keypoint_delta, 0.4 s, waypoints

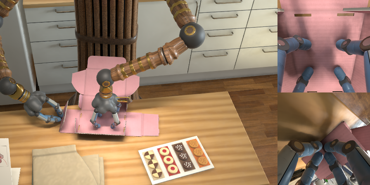R -319 1482 1279, 74 67 -2, 67 -75 -2, 14, tips 0 -18 180, 16 0 179, 0 15 179, -16 0 179. L -87 1494 1275, 0 100 0, 68 0 -73, 77, tips 0 48 179, 48 0 179, 0 -48 179, -48 0 179. Base. Camera 2365, 3 71 70, 100 -5 0

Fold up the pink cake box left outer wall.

R502501499503497500497504501t500502499i500500500m500501500r500500500 L500514502504500494496501503t500502501i502499501m498497502r495496502 B500500500
